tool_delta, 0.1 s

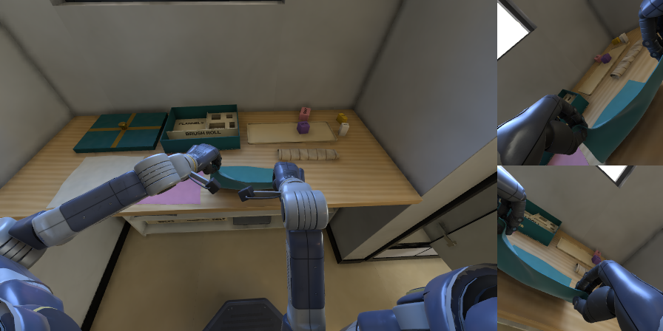R 85 453 332, -3 95 30, 11 -30 95, 0, tips 15 42 122, 21 55 125, 4 55 124, -12 51 122, -27 53 109. L -110 451 393, 6 95 31, -39 31 -87, 0, tips 16 -46 122, 22 -57 125, 4 -55 124, -13 -51 122, -28 -53 109. Base. Camera 1415, 0 74 67, 100 0 0

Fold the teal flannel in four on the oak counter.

R503507479509498510500t500503499i499496498m500500500r500500500l500500500 L495474487491502511500t501486494i498512495m499503499r500500500l500500500 B500500500
